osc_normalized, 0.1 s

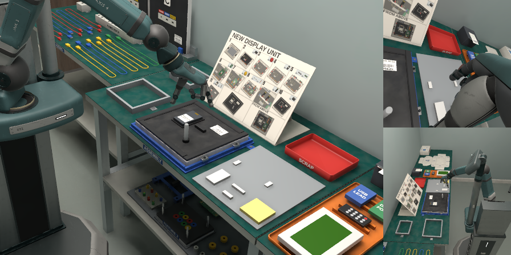R 427 419 213, -1 0 -100, 68 73 -1, 72, tips 15 -13 123, 15 106 124, 6 43 74. Base. Camera 1380 -378 900, -65 54 -53, 62 78 4

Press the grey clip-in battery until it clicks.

[0.000, 0.000, 0.000, 0.000, 0.000, 0.000, -0.51, 0.000, 0.000, 0.000, 0.000, 0.000, 0.000, 0.000, 0.000, 0.000, 0.000, 0.000, 0.000]
